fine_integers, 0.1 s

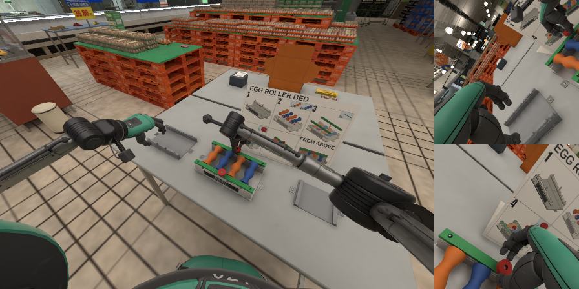R 544 -12 84, 0 1 -100, 92 -40 -1, 28, tips 11 22 125, 24 66 125, 5 64 124, -10 43 56, -22 42 50. L 475 298 173, 41 8 -91, -80 51 -32, 49, tips 15 -15 124, 24 -78 125, 6 -79 125, -10 -41 66, -21 -39 60. Base. Camera 110 11 542, 69 10 -72, 13 -99 -1
54447,-1226,8443,-26230,-17134,-15,2770,1148,2247,12454,2423,6618,12499,544,6417,12449,-1002,4278,5587,-2183,4177,5049,47510,29821,17329,-13692,23622,-1998,4866,1460,-1467,12425,2395,-7797,12543,618,-7869,12496,-1007,-4060,6633,-2111,-3935,5954,0,0,0

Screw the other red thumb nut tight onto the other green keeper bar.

55696,-840,8413,-25684,-17939,-14,1724,1395,2538,12431,2423,6772,12501,543,6524,12451,-1014,4303,5577,-2144,4179,5041,47560,29859,17293,-13697,23629,-2004,4886,1471,-1460,12425,2390,-7734,12542,615,-7875,12493,-1011,-4061,6649,-2144,-3935,5883,19,-1,-1
